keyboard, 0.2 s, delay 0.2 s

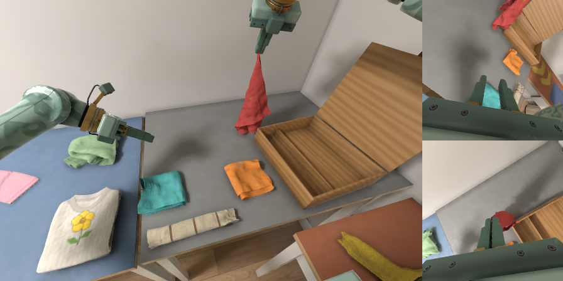R 147 166 548, -8 92 39, 99 10 -2, 2. L -184 339 344, 74 64 20, 56 -43 -71, 26. Base. Head -14 46. Camera 505, 0 72 70, 100 0 0

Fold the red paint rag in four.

R> a10 r10 s11 k2 e3 j1 L> d4 r2 w6 i4 e2 l2
